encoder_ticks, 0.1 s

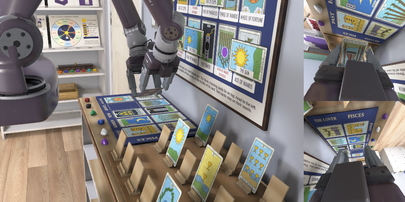R joints -10 23 30 91 44 42 61, 443 -16 191, -4 46 -89, -100 -7 1, 70. L joints -4 31 24 101 60 36 44, 441 48 151, 3 -51 -86, 100 6 0, 79. Torso joints 753. Base. Camera 109 -901 481, 33 88 -34, 94 -34 2
1933,2311,2389,3087,2549,2523,2742,70,2003,2398,2319,3200,2736,2458,2544,79,753,0,0,2048

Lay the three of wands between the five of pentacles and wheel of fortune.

1933,2311,2389,3087,2549,2523,2742,69,2003,2398,2319,3200,2735,2458,2544,69,753,0,0,2048
